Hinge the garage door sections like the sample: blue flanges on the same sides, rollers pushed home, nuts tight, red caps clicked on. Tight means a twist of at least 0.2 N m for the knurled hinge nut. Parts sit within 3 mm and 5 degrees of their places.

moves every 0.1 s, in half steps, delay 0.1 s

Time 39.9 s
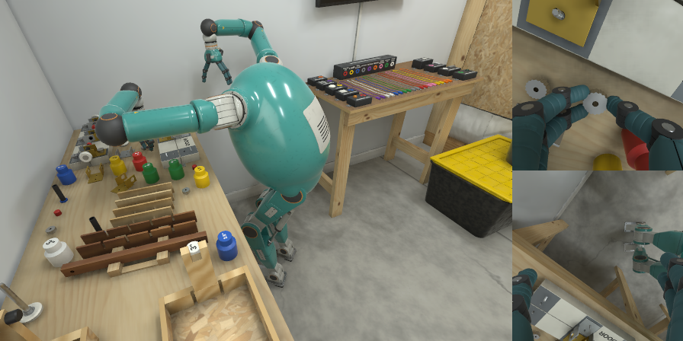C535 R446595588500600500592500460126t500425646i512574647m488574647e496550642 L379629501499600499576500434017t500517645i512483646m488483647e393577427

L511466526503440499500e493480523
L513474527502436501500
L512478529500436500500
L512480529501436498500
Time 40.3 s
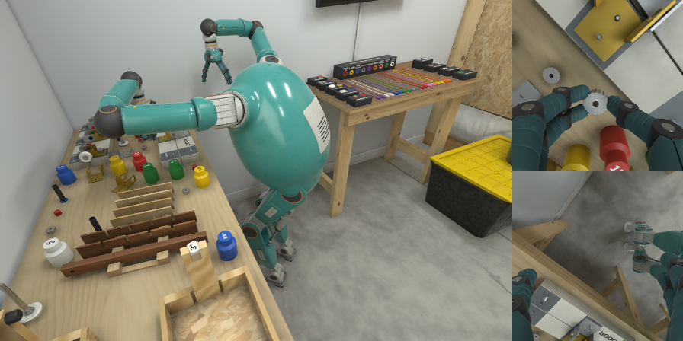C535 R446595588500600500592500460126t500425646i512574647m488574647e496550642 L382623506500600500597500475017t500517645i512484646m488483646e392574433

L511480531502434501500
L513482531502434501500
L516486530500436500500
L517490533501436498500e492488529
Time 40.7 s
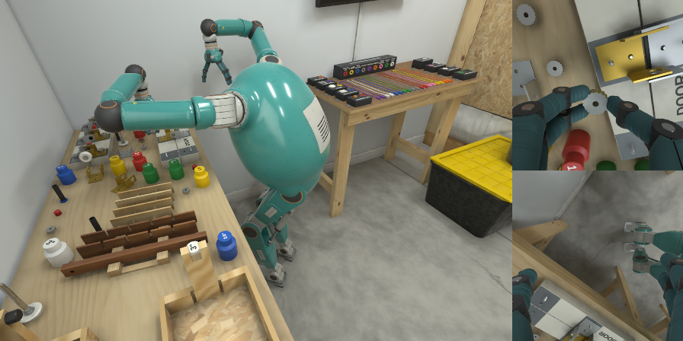C535 R446595588500600500592500460126t500425646i512574647m488574647e496550642 L385619513499600500597501523017t500517645i512484646m488483646e390572439

L516498535501438498500e493486532
L513514531500448500500e493498527
L507538520502472501500
L505552509
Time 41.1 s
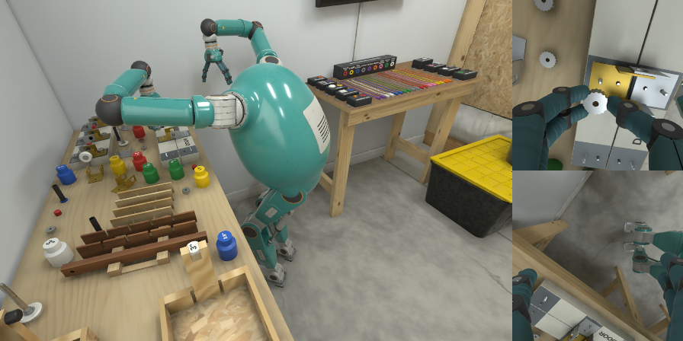C535 R446595589500600500592500460126t500425646i512574647m488574647e496550642 L388621519500600500584500555017t500517645i512484646m488483646e388572444

L501528503500500500500
hold
hold
L500500500
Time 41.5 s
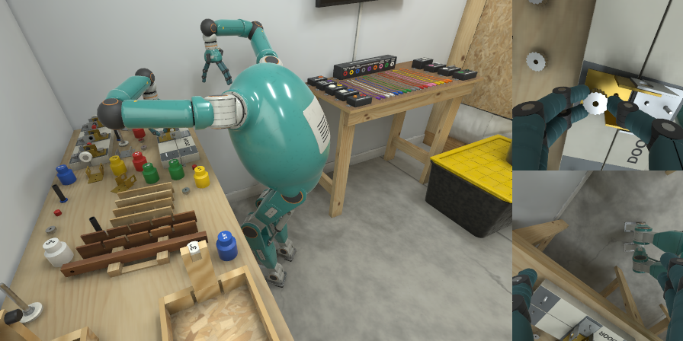C535 R446595589500600500592500460126t500425646i512574647m488574647e496550642 L388626519500600500583500556017t500517645i512484646m488483646e388574445

L499502502500502500500
L497504501499502497500
L497508501
L500510500
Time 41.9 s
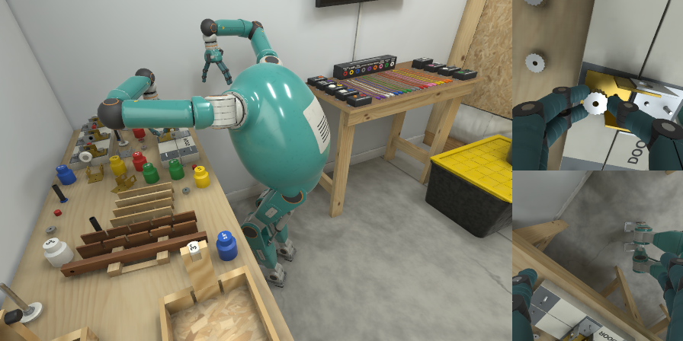C535 R446595589500600500592500460126t500425646i512574647m488574647e496550642 L388627520501600500584499555017t500517645i512484646m488483646e388575445

L500512500
L500512500
L500512500
L500510500
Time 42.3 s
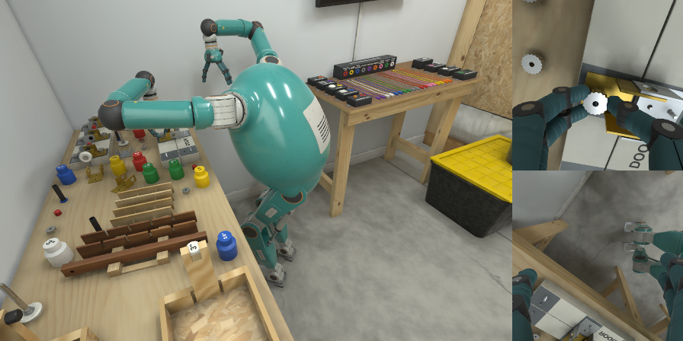C535 R446595588500600500592500460126t500425646i512574647m488574647e496550642 L388629520501600500584499555017t500517645i512483646m488483646e388576445

hold
hold
L500500500500524500500
L500500500500548500500
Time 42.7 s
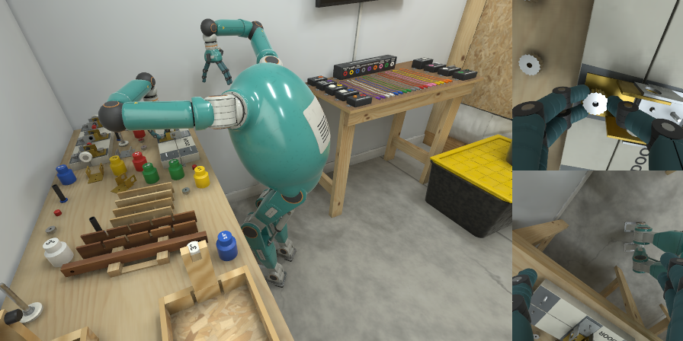C535 R446595588500600500592500460126t500425646i512574647m488574647e496550642 L388630520501600500585499553017t500517645i512483646m488483646e388576445

L500500500500556500500
L500500500500552500500
L500500500500532500500
hold
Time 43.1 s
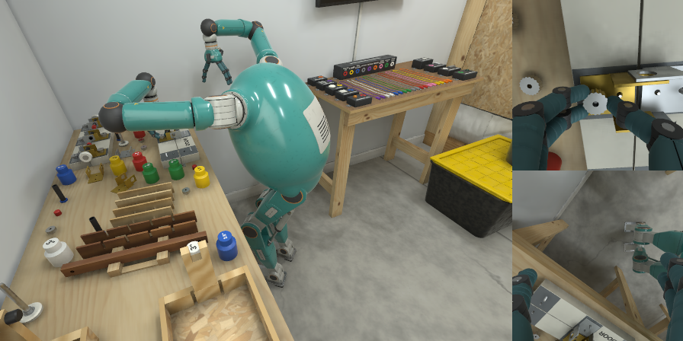C535 R446595588500600500592500460126t500425646i512574647m488574647e496550642 L388630519501600500598499518017t500517645i512483646m488483646e388577445

hold
L501500503500500500500t500493497i500506498m500505498
L498500506t500497499i500502499m500502499
L481500514500504500500t500501500i500499500m500499500
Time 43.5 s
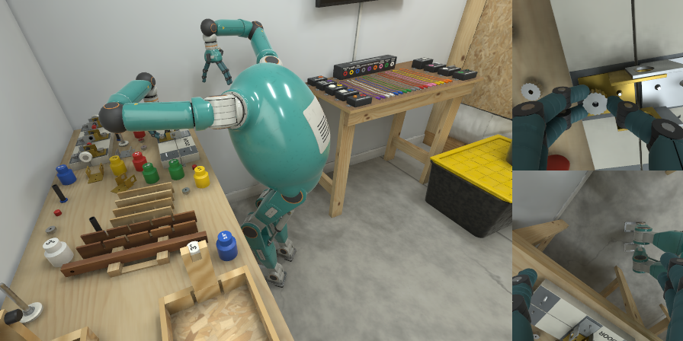C535 R446595588500600500592500460126t500425646i512574647m488574647e496550642 L387630520501600499599499515018t500518646i512484646m488483646e387577445

L465500516500500500500t500502500i500497500m500498500
L479500487500458500500
L507502451500418500500t500497499m500499500e512486449
L534502460499426502500
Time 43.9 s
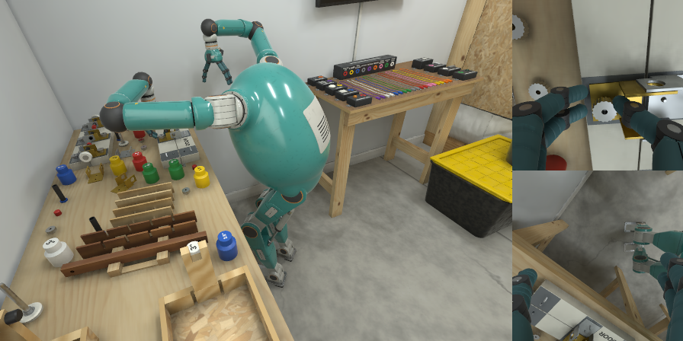C535 R446595589500600500592500460126t500425646i512574647m488574647e496550642 L386630516501600500587499548028t500526647i512481646m488481646e388576443

L545500490499458502500t500491498
L531500526500510500500
L507500542500552500500t500499499
L492500546501572498500t500501500i500508498
